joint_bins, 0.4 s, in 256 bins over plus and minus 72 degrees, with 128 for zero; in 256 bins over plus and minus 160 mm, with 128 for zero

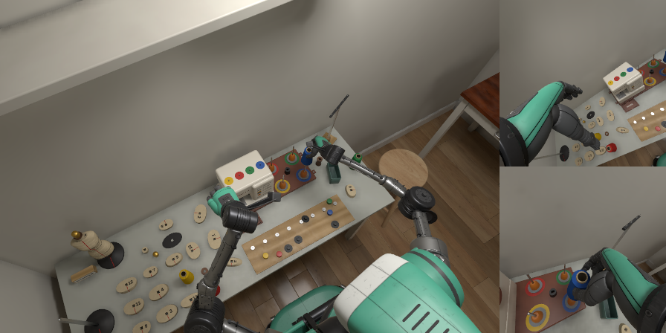R joints 70 43 -63 79 39 -65 86, 684 -260 245, 28 30 -91, 75 -66 1, 22, tips 15 21 124, 14 70 125, 7 45 63, -10 43 56, -22 42 51. L joints 111 42 -50 94 75 -116 42, 462 205 618, 0 0 -100, -100 0 0, 96, tips 15 12 123, 21 -106 124, 4 -106 125, -13 -107 122, -28 -104 102. Torso joints 297. Base. Camera 120 298 1507, 44 -20 -88, -48 -88 -4

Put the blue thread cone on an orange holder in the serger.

126 129 125 128 127 131 131 18 128 128 128 128 128 128 128 128 128 128 128 128 128 128 128 128 128 128 128 128 128 128 255 128 128 128 128 128 128 128 128 128 128 128 128 128 128 128 129 128 128 128
